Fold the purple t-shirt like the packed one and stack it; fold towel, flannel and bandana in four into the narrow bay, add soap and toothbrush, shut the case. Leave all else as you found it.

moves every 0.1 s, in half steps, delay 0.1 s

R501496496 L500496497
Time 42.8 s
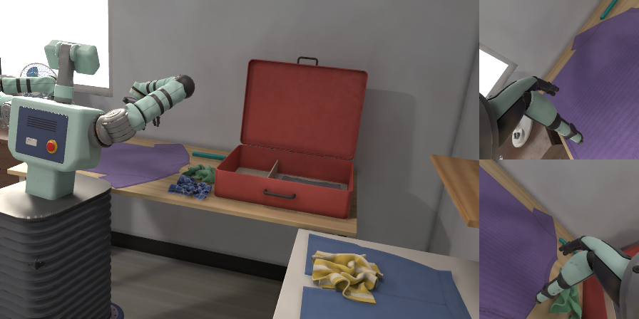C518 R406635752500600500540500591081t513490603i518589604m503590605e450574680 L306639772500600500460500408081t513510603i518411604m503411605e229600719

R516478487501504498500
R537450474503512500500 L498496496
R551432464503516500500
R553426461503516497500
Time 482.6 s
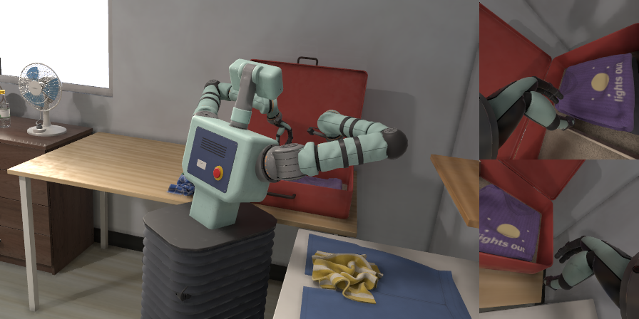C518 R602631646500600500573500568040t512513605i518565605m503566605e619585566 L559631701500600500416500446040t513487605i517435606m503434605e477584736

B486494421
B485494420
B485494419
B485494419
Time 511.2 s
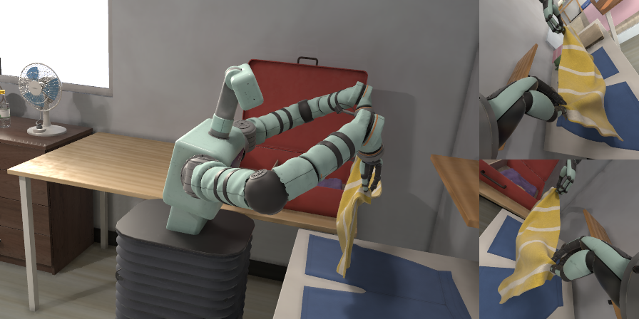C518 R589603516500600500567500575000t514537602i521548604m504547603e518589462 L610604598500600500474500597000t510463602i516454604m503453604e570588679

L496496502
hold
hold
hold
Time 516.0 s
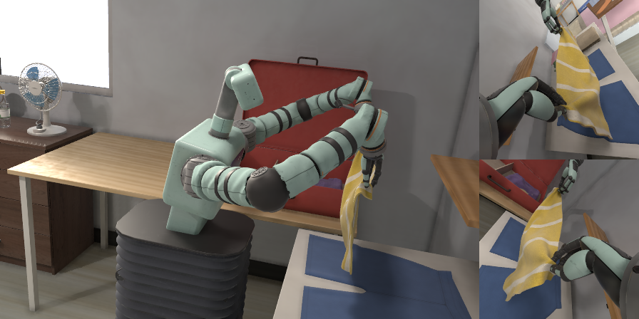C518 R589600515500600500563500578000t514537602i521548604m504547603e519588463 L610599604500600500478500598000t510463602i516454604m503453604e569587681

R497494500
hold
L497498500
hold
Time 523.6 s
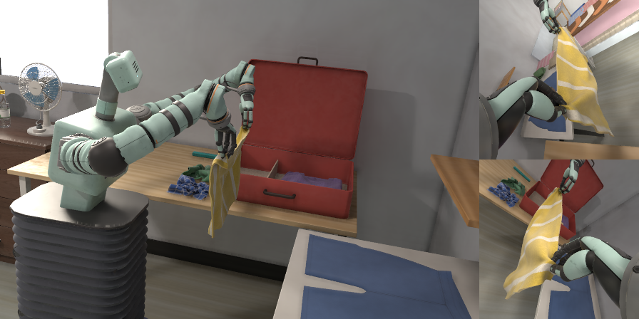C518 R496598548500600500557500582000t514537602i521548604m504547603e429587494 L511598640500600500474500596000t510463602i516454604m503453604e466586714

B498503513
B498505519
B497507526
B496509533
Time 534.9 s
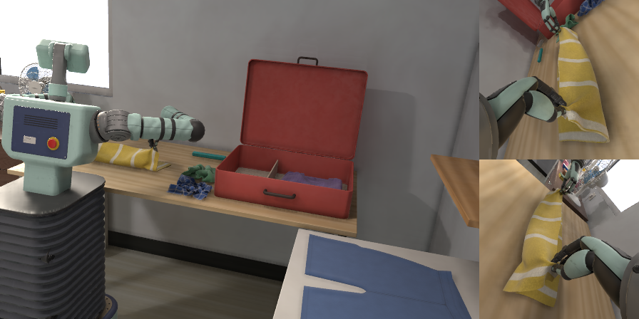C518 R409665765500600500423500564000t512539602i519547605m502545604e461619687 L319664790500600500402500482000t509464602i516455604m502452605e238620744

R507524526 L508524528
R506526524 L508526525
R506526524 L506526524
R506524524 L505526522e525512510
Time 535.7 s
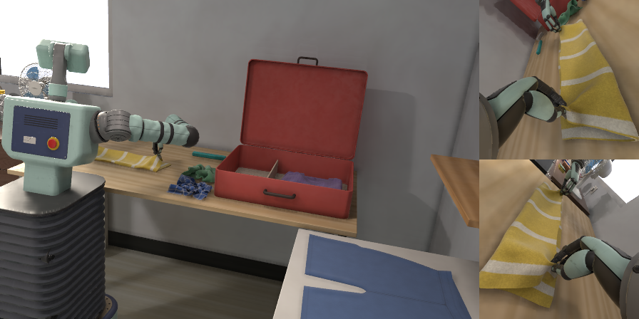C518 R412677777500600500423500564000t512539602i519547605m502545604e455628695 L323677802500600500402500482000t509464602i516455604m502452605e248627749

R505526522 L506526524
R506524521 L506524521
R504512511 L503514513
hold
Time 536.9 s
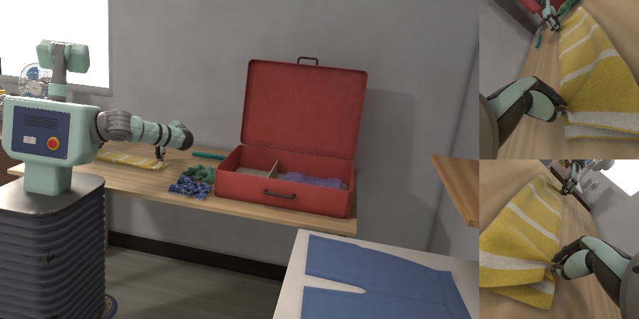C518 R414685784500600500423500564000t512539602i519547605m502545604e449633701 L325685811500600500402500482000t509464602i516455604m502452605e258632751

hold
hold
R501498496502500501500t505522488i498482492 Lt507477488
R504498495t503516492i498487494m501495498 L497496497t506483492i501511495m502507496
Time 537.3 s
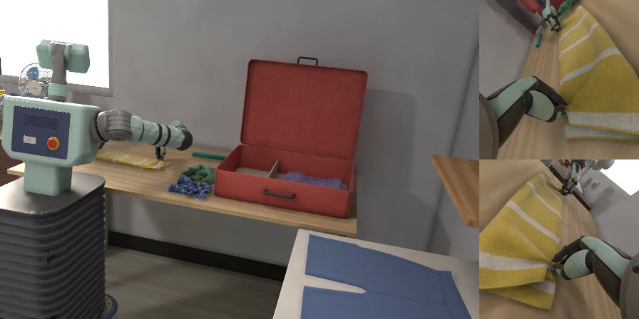C518 R414686785500600500423500564000t512539602i519547605m502545604e448633701 L325686812500600500402500482000t509464602i516455604m502452605e259632751

R504496495t502501499i499496498m501501500 L494496498t505497499i501502499m501501499
R502496494t502492502i500501500m501504501 L493498496t504507502i501496501m501499500
R502498494t501486502i499506500m501509501 L493498496t503512502i500491501m500495500
R502498494t501488502i499502500m501505501 L493496496t504509502i500494501m501498500
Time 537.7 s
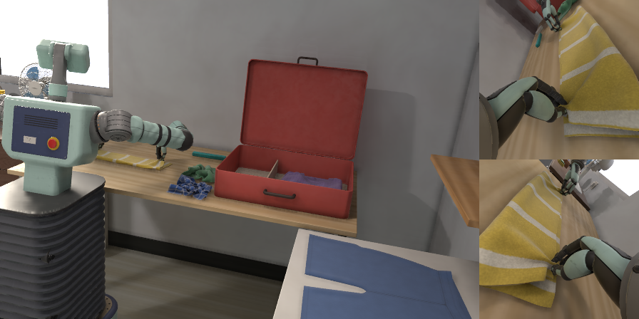C518 R415686785499600500423499564000t512537603i519549605m503547605e449634700 L324686812500600500402500482001t510465603i518453604m503451605e259632751

R505496494t501485501i499507500m502508500 Lt502511500i500491500m500493500
R505496494t501492500i499504500m501504500 L495496496t500503500i500498500m500498500
R502498494t500493500i499509500m501509500 L494498495t499506500i500495500m500494500
R502498494t500499500i499505500m501506500 L493498496t499502500i500498500m500497500
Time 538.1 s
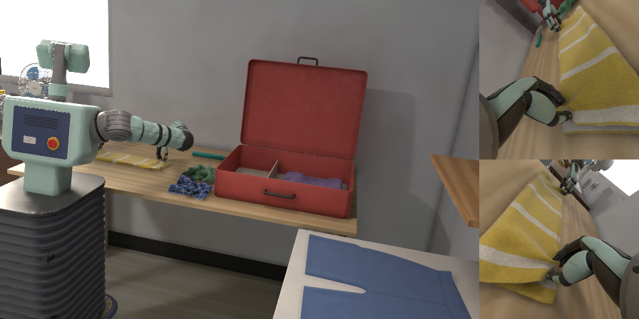C518 R416686784499600500423499564022t513522604i518556605m504556605e450634699 L323686811500600500402500482019t513477604i518445605m503445605e258632751

R504496495t500497500i498508499m501509499 L494496498t500506500i500494500m500494500
R504496495i498506499m501507499 L495496496
hold
Rm501502500
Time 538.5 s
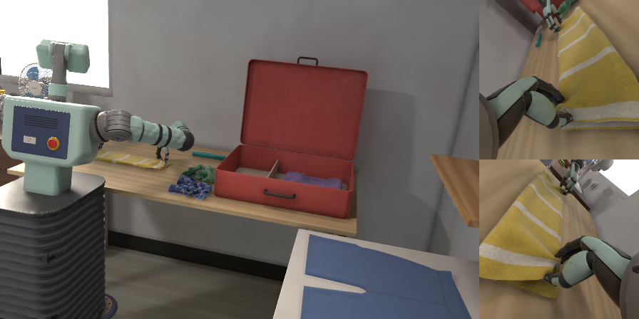C518 R417686783500600500423499564033t513519604i518564605m504565605e450633699 L322686811500600500402500482029t513481604i518440605m503440605e256632750

Rt500505499i500498500
Rt501513498i500492500m500496500
Rt502522494i500486498m500493499
Rt502523492i499484497m500492498
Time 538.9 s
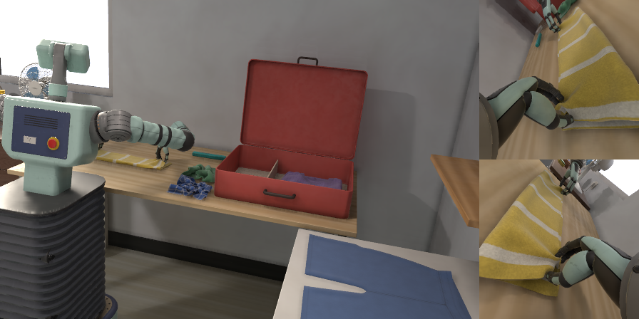C518 R417686783499600500423499564025t513525603i518563605m503564604e451633699 L322686811500600500402500482032t513483604i518439605m503439605e256632750

R500496497t501514495m500494499 Lm500499500
R501486496t500502499i500496499m500498500e499488504 L497486497
R504472495t499491503i500501501m500500501 L494470498t500501500i500499500m500499500
R505464497t498481505i500507502m500504502 L493462499m500499500
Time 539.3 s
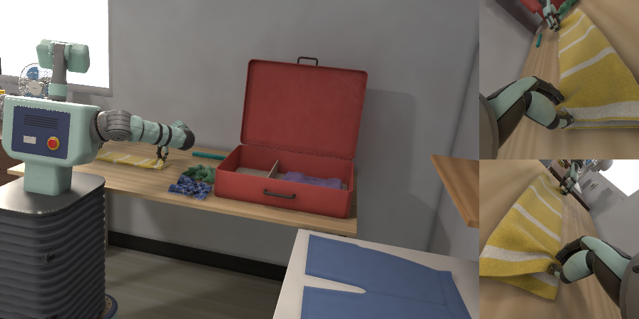C518 R417684783499600500423499564007t514537600i518555604m503558604e451632699 L321684811500600500402500482032t513483604i518438605m503438605e256632750

R505462497i500504501m500501501 L493464499t500502500i500498500m500499500
R505462497t499485502i500507501m500504501 L493464499i500499500
R504464495t500496500i500501500m500499500 L491462498i500499500m500499500
R492460488500496500500t500494500i500505500m500504500 L479460485500492500500t500501500i500499500m500499500
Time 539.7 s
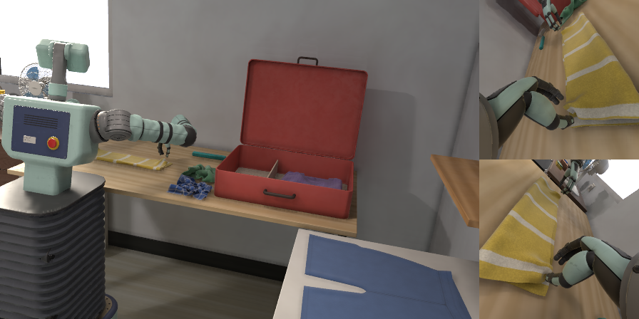C518 R419677783500600501423499564031t512518605i518561605m503561605e453628698 L320677811500600500402500482035t513484604i518437605m503437605e254628750

R475456480498494499500t500499500i500501500m500501500 L460458467500482500500t500501500m500498500
R468454476498492499500t500495500i500504500m500505500 L448456457498478499500i500499500
R464456475500492500500t500499500i500501500m500501500 L447456454498478499500t500502500i500498500
R466456475500492500500t500495500i500504500m500504500 L447458454498478499500m500499500
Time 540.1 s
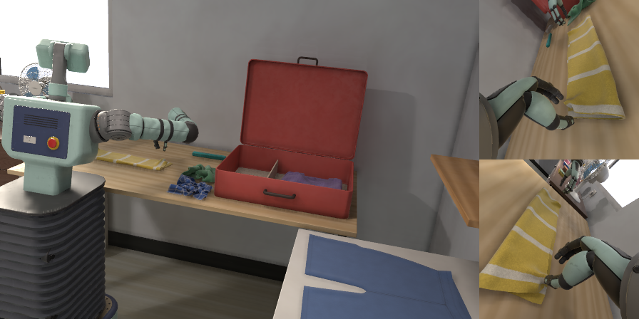C518 R414668779500600500420500560037t512515604i518564605m503564605e455624697 L311668805500600500405500469037t513485604i518436605m503435605e242622746

R468458476500492500500 L450458456498478499500i500499500
R480472483 L467470470498486499500
R494486492499498502500 L487486487
hold
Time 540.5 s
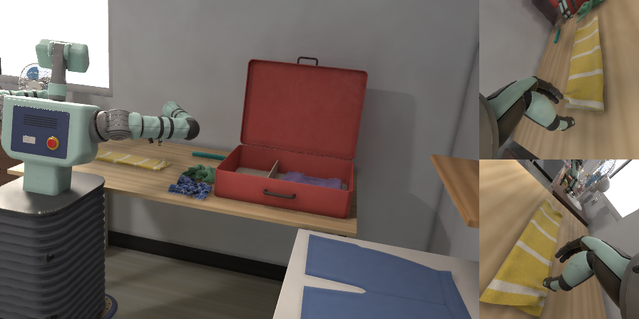C518 R408661775501600501418500557044t512511604i518567605m503567605e456620696 L303661797501600501410501457040t512487604i518435605m503435605e229615738

hold
hold
hold
L497496497
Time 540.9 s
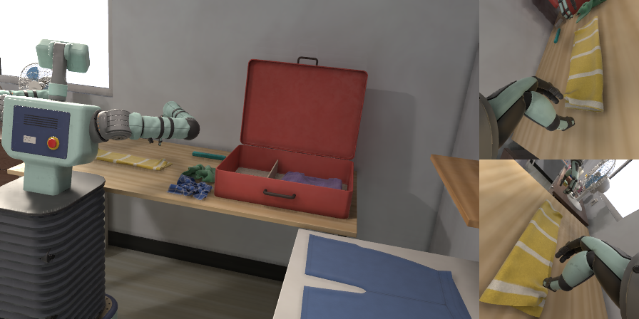C518 R408661775500600500418500557044t512511604i518567605m503567605e456620696 L303661797501600500410501457040t512487604i518435605m503434605e229615738

hold
hold
hold
R472506505500494500500
R444516514500488500500m500501500
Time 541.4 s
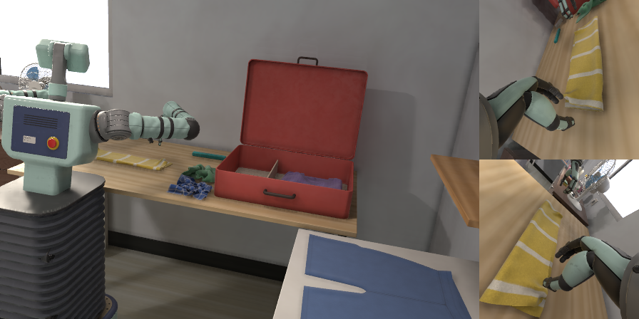C518 R408661775500600500418500557044t512511604i518567605m503567605e456620696 L302661797501600500410501457040t512487604i518435605m503434605e228615738

R436518517500486500500
R436516517500486500500
R438518516501486498500
R439518514501486498500i500501500
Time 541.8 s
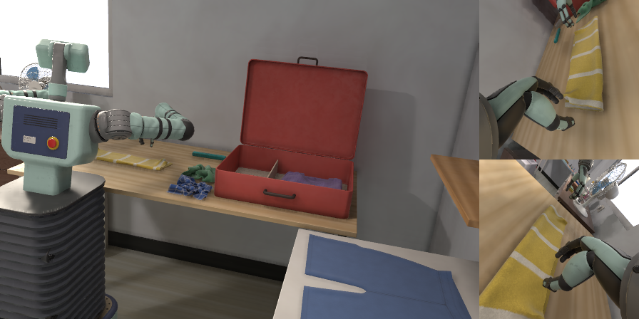C518 R395665779500600499412500548045t512511604i518567605m503568605e449623705 L302661797501600500410500457040t512487604i518435605m503434605e228615738

R437516513502486501500
R438516516502486501500
R438518516500486500500
R438518516500486500500
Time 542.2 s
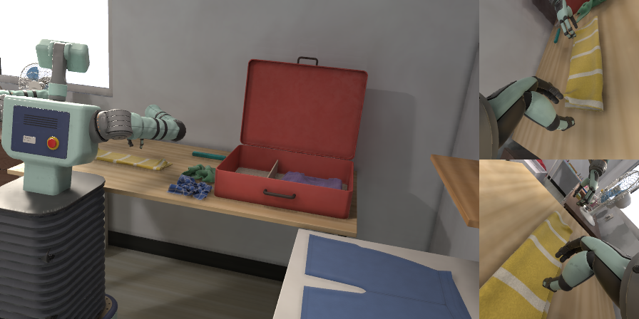C518 R381670783500600499408500538045t512510604i518568605m503568605e439627713 L302661797501600500410500457040t512487604i518435605m503434605e228615738

R438518516503486500500
R443518512503488500500
R466522506502492501500
R490528500e482512506
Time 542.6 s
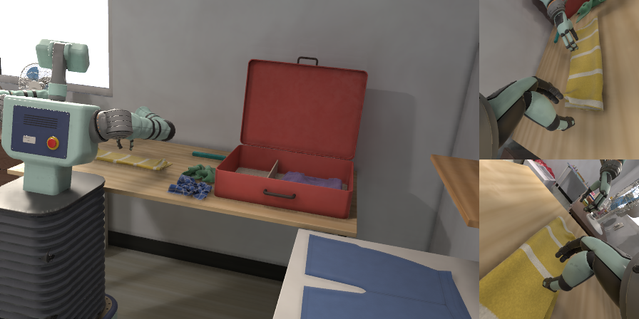C518 R367675787501600499404501528045t512510604i518568605m503568605e427630720 L302661797501600500410501457040t512487604i518435605m503434605e228615738

R500530497
R503530497
R503532497
R503528497
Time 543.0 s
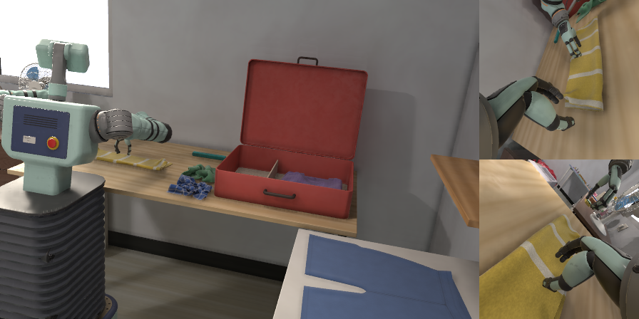C518 R366682787500600500404500527045t512510604i518568605m503568605e424633720 L302661797501600500409501457040t512487604i518435605m503434605e228615738

R500516497
hold
hold
R503496497
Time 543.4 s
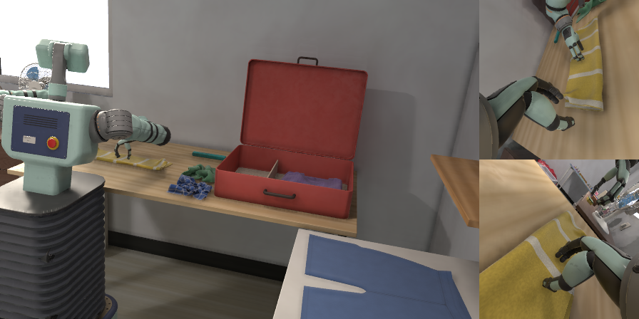C518 R366686787500600500404500527045t512510604i518568605m503568605e423636719 L302661797501600500410501457040t512487604i518435605m503434605e228615738

Rm500501500
hold
hold
R504496498
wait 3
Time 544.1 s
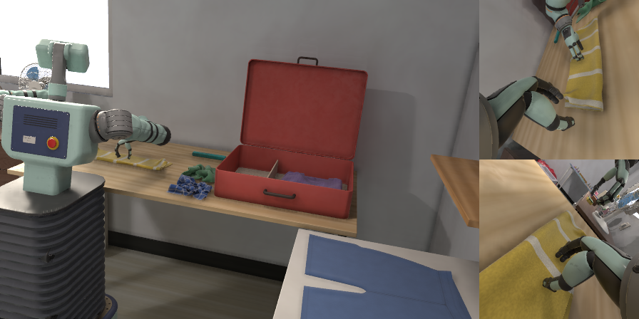C518 R366686787500600500404500527045t512511604i518568605m503569605e423635719 L302661797501600500410501457040t512487604i518435605m503434605e228615738

R500500497
hold
R503500497
R503502497
Rt500499500
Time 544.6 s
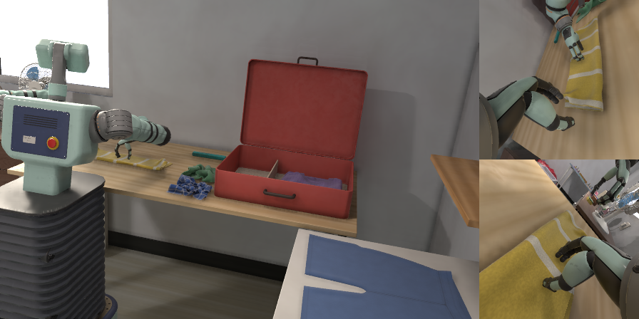C518 R366687787500600500404500527045t512511604i518568605m503569605e423636719 L302661797501600500410501457040t512487604i518435605m503434605e228615738

hold
R500502497t501499500 L501496498
Rm501500500
R503502497
Rt501499500
Rm500500501
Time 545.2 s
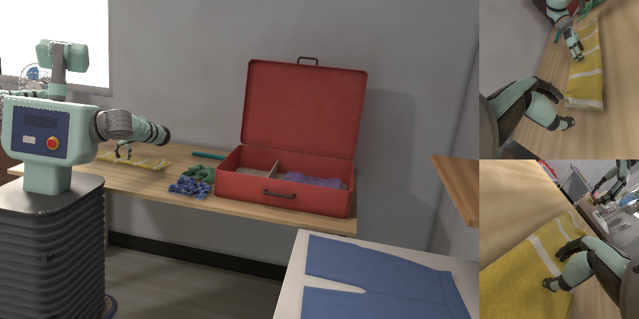C518 R366687787500600500404500527045t513510604i518568605m504569605e423636719 L302661797501600500410501457040t512487604i518435605m503434605e228615738

R503504497
Ri500501501
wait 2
Ri500501500
hold
Rt501498501
hold
Rt500503500i500498500m500499500
Rt501512498i500493499m500496499
R501502496t501520496i499488498m500493498
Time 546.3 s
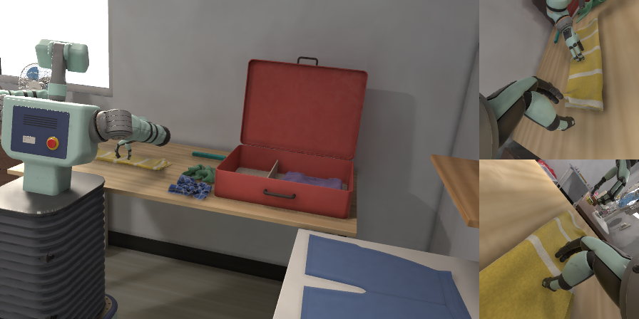C518 R366687787500600500404500527045t513511605i518568606m504568605e423636719 L302661797501600500410501457040t512487604i518435605m503434605e229615738

Rt501521496i499486498m500492499
R501504498t501517496i500487498m500492499
Rt500506499i500493499
Rt500499501i500497500m500497501
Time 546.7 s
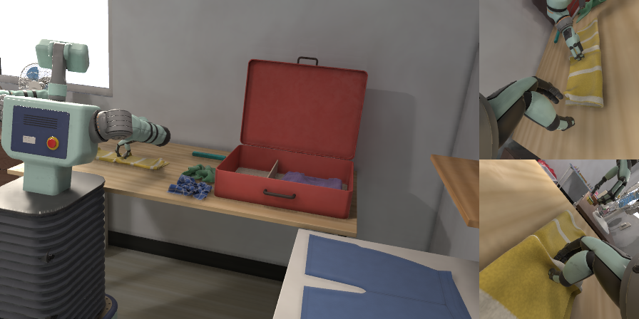C518 R366687787500600500404500527015t514530601i517556604m504560604e423636719 L302661797501600500410501457040t512487604i518435605m503434605e228615738

Rt500497502i500499500m500498501
Rt500496501m500499501
R504504495t499493502i500502501m500501501
Rt499489502i500506501m500504501
Rt499489502i500507501m500504501
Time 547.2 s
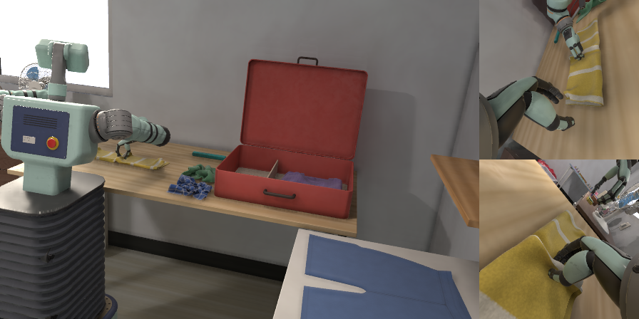C518 R366687787500600500404500527017t513527603i517555604m504558604e423636719 L302661797501600500410501457040t512487604i518435605m503434605e228615738

Rt500489502i501507501m500504501
Rt500490501i501506501m500504501
R501502498t500491501i501506501m500504501
Rt500492500
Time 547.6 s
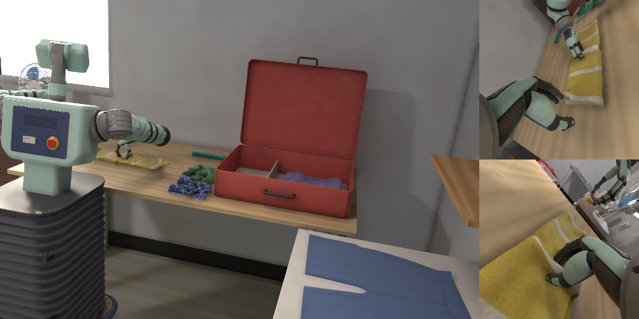C518 R366687787500600500404500527029t513519604i518560605m504560605e423636719 L302661797501600500409501457040t512487604i518435605m503434605e229615738

R500504497t500502500i500499500m500501501
Rt501511499i499494499m500498500
Rt501520496i499489498m500495499
Rt503527492i499484496m500492498
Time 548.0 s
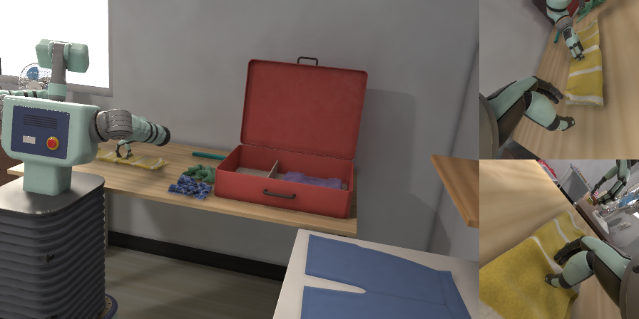C518 R366687787500600500404500527027t513521604i518559605m504560605e423636719 L302661797501600500409501457040t512487604i518435605m503434605e229615738

R503502497t502524491i500485495m500492498
Rt502514495i500489497
R503502497t502514494i500488496m500495499
Rt502512495i499489497
R501502496t502510497i499491498m500496500
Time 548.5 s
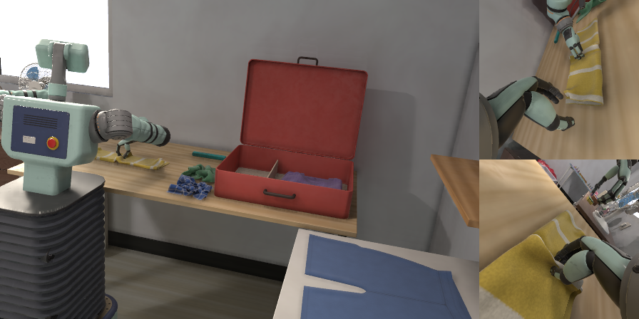C518 R366687787500600500404500527007t513534602i518552604m504553603e423636719 L302661797501600500410501457040t512487604i518435605m503434605e228615738

Rt501506498i499493498m500498500
R503504497t502511496i500490497m500496499
Rt502510496m500496499
Rt503517492i499486495m500493498
Rt503520491i499484494m500493498
Rt504521490
Rt504521490i500484494m501493498
R503502497t504521490
Rt504522489i499484493m501492497
R503504497i498484493
Rm500492497
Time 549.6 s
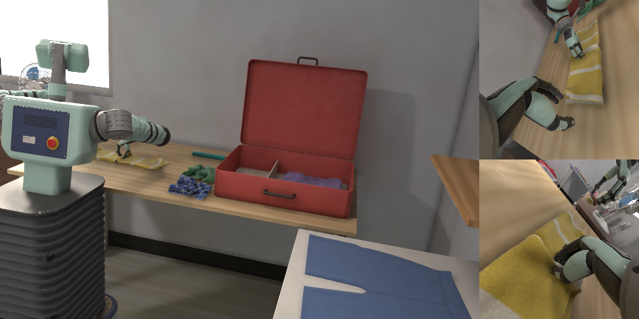C518 R366687787500600500404500527004t513534602i519550604m504551604e423636719 L302661797501600500409501457040t512487604i518435605m503434605e229615738

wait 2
R503502497m500492497
hold
Ri499483493
hold
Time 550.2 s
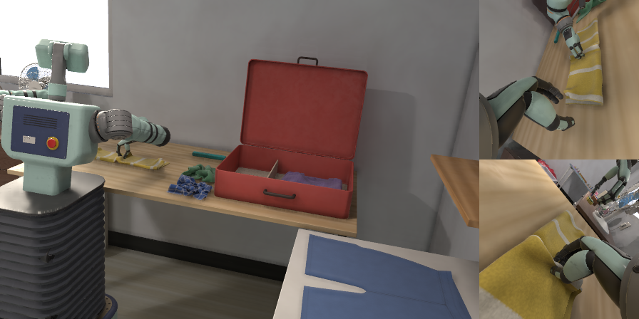C518 R366687787500600500404500527004t512534602i518550604m504551604e423636719 L302661797501600500410501457040t512487604i518435605m503434605e229615738

hold
R501494496t503523489m500492497
R501486496
R503480497
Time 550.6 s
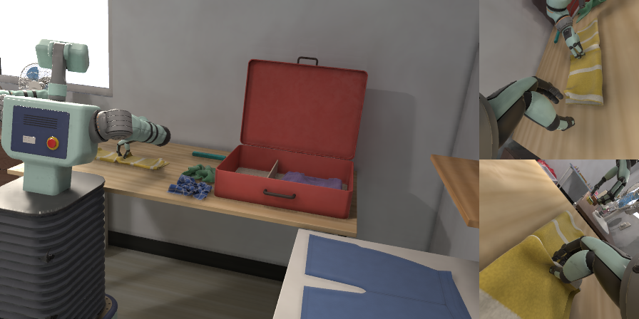C518 R366687787500600500404500527003t514533603i522548604m504551604e423636719 L302661798501600500410501457040t512487604i518435605m503434605e228615738

R503476497t503524488m500491496
R500476497501500498500
R498476496
R501476496
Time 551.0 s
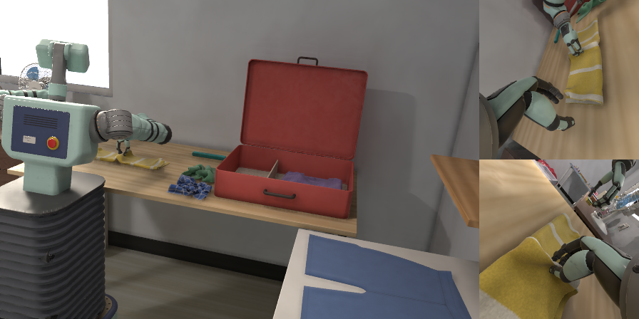C518 R366682787501600500404501527003t514534603i522549604m504550604e424634719 L302661797501600500409501457040t512487604i518435605m503434605e228615738

R503474497
R501466498i495484493
R500458497
R499456494
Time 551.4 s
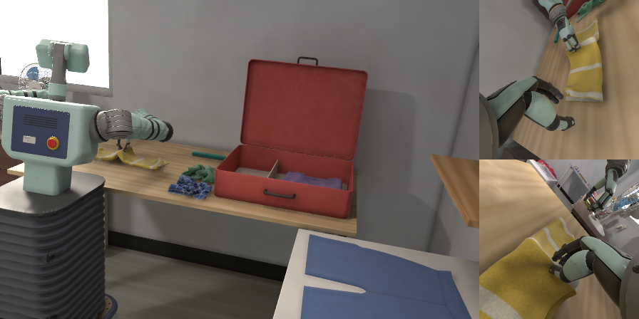C518 R366676787501600500404501527003t513534603i521549605m504550604e425631720 L302661798501600500410501457040t512487604i518435605m503434605e228615738

R501454496t503524488
R503454497
R500454497i497482492
R500456497
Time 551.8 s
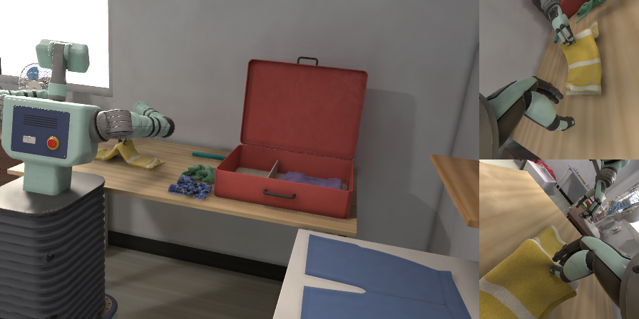C518 R366667787501600500404501527003t513534603i520549605m503550604e427626721 L302661797501600500410501457040t512487604i518435605m503434605e228615738

R501454496
R501454496m501491497
R500458497
R501472496
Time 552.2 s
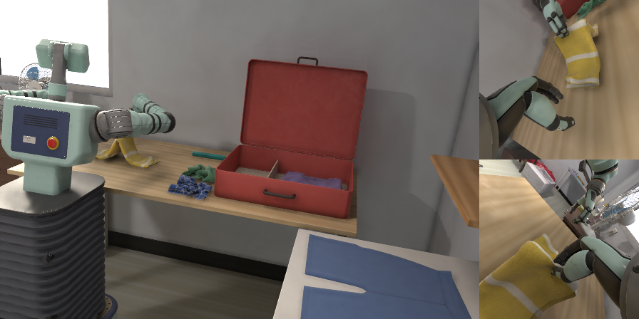C518 R366657787501600500404501527003t510534603i515549605m504550604e428621721 L302661798501600500410501457040t512487604i518435605m503434605e228615738

Rt506525487m500491496
hold
Ri501482492
hold
hold
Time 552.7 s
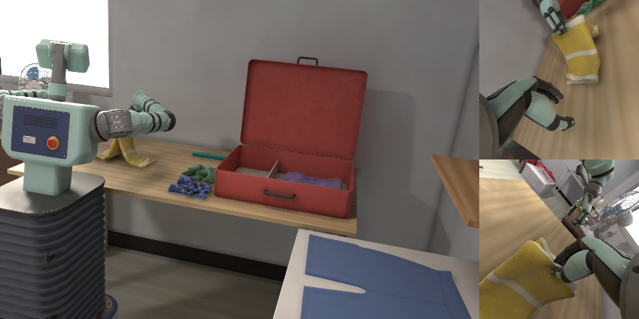C518 R366655787501600500404501527003t510533603i516549605m503549605e428619721 L302661798501600500410501457040t512487604i518435605m503434605e228615738

Rt505526487
hold
hold
R500486497
R501466496500502500500
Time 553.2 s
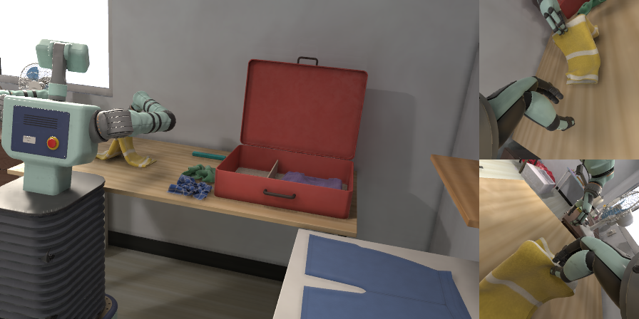C518 R366655787501600500404501527003t512533603i518548605m503549605e428619721 L302661798501600500410501457040t512487604i518435605m503434605e228615738

R501454496
R499452494499502502500
R499452494499504502500
R501454496
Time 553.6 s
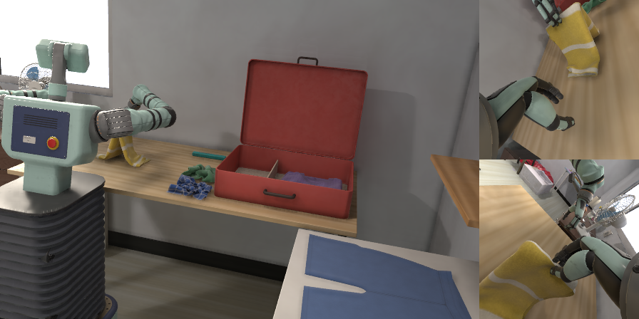C518 R366646786500600500404500529003t511533603i518548605m503549605e428615722 L302661797501600500410501457040t512487604i518435605m503434605e228615738

R501454496500502500500
R502452494500502500500
R502452494500504500500
R501454496
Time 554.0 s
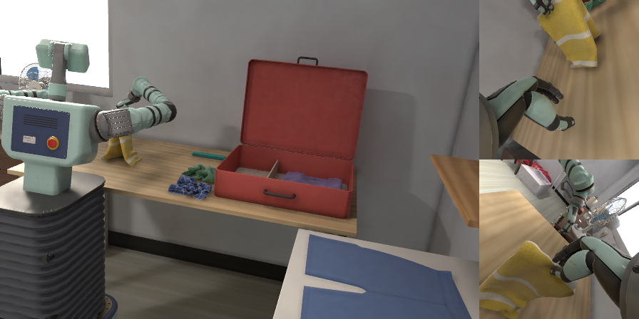C518 R366636786500600500405500531003t511533603i518548605m503549605e428609722 L302661798501600500410501457040t512487604i518435605m503434605e228615738

R499454494500502500500
R501452496e494468501
R501452496500502500500
R501452496500504500500
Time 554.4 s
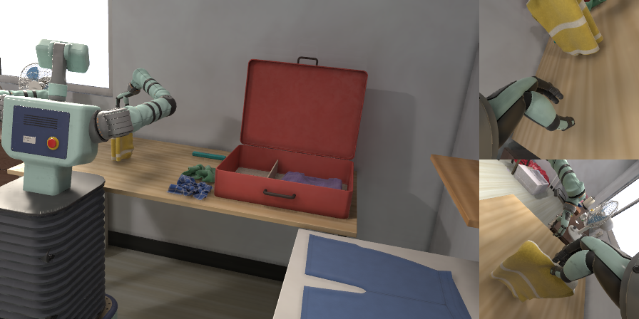C518 R366626785500600500405501532003t511533603i518548605m503549605e428603722 L302661798501600500410501457040t512487604i518435605m503434605e228615738

R507458488500510503500
R517466480500518503500
R523470475500524500500
R525470474500526500500m501490496
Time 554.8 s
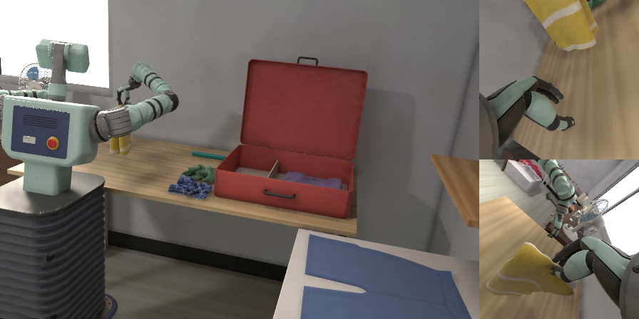C518 R368618783500600500409500542003t511533603i518548605m503549605e430598720 L302661798501600500409501457040t512487604i518435605m503434605e228615738

R523470472500526500500
R523470472500526500500
R525472474498526499500
R523472475497526500500
